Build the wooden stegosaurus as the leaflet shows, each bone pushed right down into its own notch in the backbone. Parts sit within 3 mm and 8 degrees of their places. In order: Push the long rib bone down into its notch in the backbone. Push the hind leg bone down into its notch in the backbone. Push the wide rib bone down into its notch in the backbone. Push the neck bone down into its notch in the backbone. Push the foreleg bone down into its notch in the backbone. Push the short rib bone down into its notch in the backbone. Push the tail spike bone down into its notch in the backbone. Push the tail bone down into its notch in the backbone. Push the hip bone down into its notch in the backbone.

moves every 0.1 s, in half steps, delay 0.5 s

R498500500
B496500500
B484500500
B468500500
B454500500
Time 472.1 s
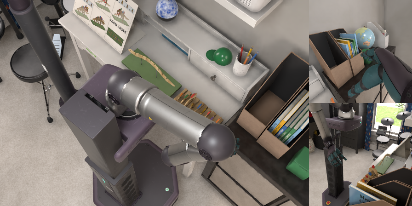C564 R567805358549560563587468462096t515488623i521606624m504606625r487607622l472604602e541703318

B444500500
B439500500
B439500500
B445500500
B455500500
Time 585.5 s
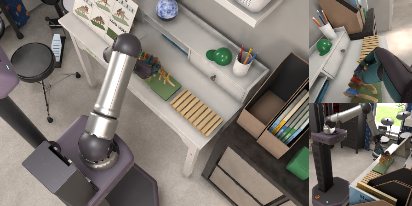C564 R503837460563561548560502420000t515539624i517554625m506545563r490543556l478542551e477735415

R500500498
hold
Rt501505499i501494498
Rt499500500i500499500
Rt500498500i500502500
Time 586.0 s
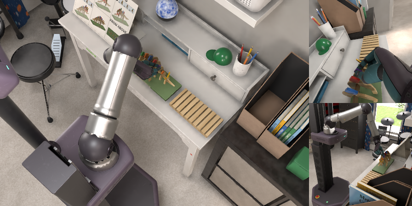C564 R503838460563561549560502420000t516539624i517554626m506545563r490543556l478542551e477735415

Rt500496500i500504500
Rt500495500i500504500
Ri499504500
Rt499494500i499502500
Rt499494500
Rt499493501
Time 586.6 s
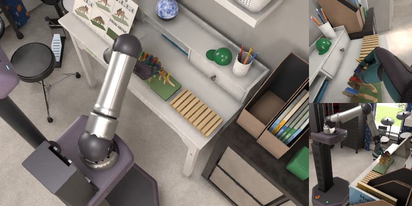C564 R503838460563561548560502420000t516538624i516556626m506545563r490543556l478542551e477736415

Rt498492501
R495494497
R490484490t498492501
R479466480
R471446471t499494501
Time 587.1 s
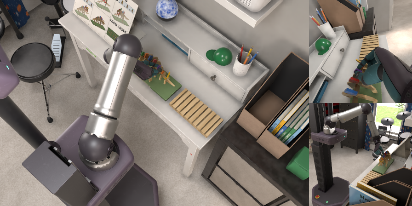C564 R503838460563561548560502420001t516536623i516559626m507545563r490543556l478542551e477735415

R470434465t500500501i500501500m500500501r500500501l500500501
R472428465t501504500m500500502r500500503l500498504
R480440474m500499507r500499503l500499503
R488462482i500501500m500499504r500498506l501498505
Rm500497505r500499504l501500503
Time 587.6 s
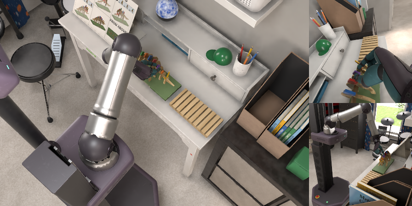C564 R500834458562561549560502420008t514529624i516559626m507545563r490543556l478542551e476732413

R499494496t500501500m500499504r500500504l500500503
Rm500499504r500500502l500500502
Rr500500502
R499494496t500494500i499506500m500501502r500500502l501500501
R492476489t500482500i499518500r500500502l501500501
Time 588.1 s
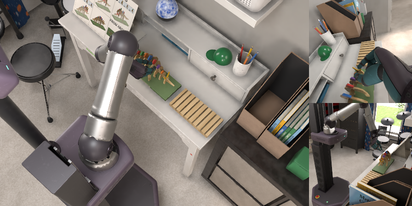C564 R496824453563561548560502420005t515532624i516561626m507543569r490541562l478540556e475723408

R484452481t500477500i499523500
R478436474r500499501
R476430472l500499501
R481438475
R484450481
R491468486
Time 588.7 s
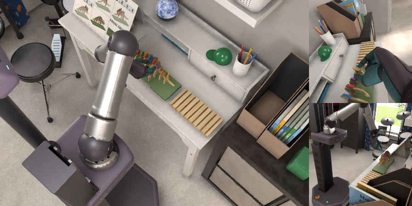C564 R496822453563561548560502420019t515523625i515571626m507543574r490541565l479540558e475720407

hold
hold
hold
hold
hold
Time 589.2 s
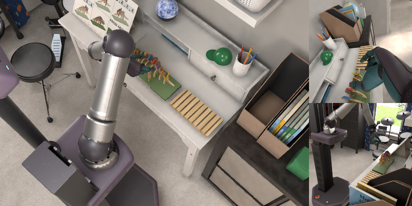C564 R491810448563561548560502420040t515509624i515584626m507543574r490540566l478539560e473711400

hold
hold
hold
hold
hold
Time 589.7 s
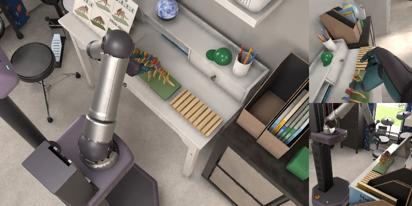C564 R491808448563561548560502420040t515509624i515584626m507543574r490540566l478539560e473711400

hold
hold
hold
hold
hold
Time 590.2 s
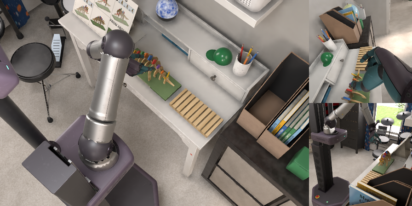C564 R491808448563561548560502420040t515509624i515584626m507543574r490540566l478539560e473711400

done
